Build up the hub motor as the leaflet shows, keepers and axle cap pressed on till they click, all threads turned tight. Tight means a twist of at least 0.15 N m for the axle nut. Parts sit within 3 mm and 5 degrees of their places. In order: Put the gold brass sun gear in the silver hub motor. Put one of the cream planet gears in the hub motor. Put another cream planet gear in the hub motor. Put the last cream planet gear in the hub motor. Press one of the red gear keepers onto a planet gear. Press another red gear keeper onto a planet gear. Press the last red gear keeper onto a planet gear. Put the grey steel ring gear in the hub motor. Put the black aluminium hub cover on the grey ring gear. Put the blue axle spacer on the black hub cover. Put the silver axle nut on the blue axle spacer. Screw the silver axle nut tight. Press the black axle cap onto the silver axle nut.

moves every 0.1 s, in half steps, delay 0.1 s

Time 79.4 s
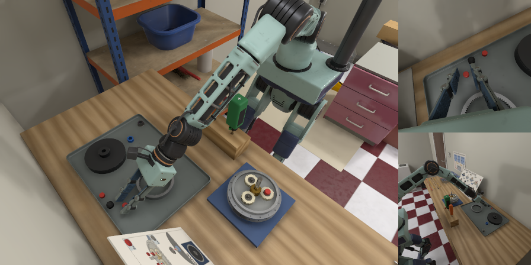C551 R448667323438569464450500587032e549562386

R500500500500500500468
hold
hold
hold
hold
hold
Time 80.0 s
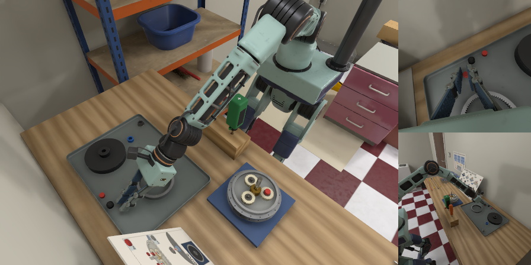C551 R448667323438569464450500587015e549562386

hold
hold
R500470500
R506438500500498500500
R527418499500492500500
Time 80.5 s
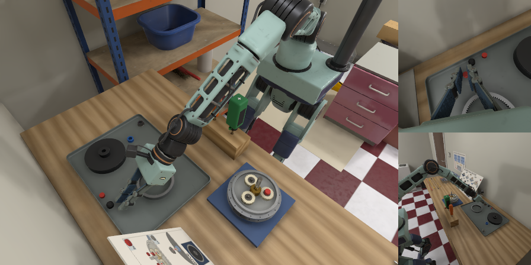C551 R448660322437569464450500586015e548557390

R548418497500488500500
R574430491501484499500
R592448493501482499500
R600460493499480499500
R607468491500480500500
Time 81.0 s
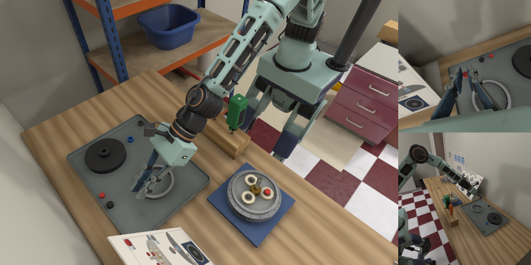C551 R468642321444569454437500578015e562539396

R606472496501480499500e576458508
R606472501501478499500e565456525
R605474508501478499500e558456533
R606474513501478499500e557456540
R606472518501478499500e552456549
